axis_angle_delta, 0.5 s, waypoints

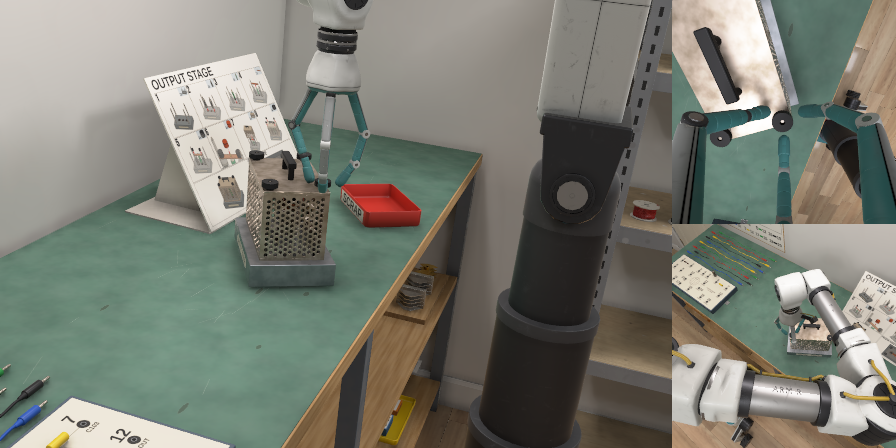R 373 -226 176, 0 0 -100, -97 26 0, 39, tips 0 -25 199, 23 13 199, -22 13 199. Base. Camera 8 906 560, 27 -89 -36, -94 -32 9

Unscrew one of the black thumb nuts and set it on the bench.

position: 0.0 0.0 0.0; rotation: 0.00 0.00 -1.00 69.8; gripper: 2.4; thumb: 0.0 0.4 0.0; index: -0.3 -0.3 0.0; middle: 0.3 -0.2 0.0
base: 0.0 0.0 0.0
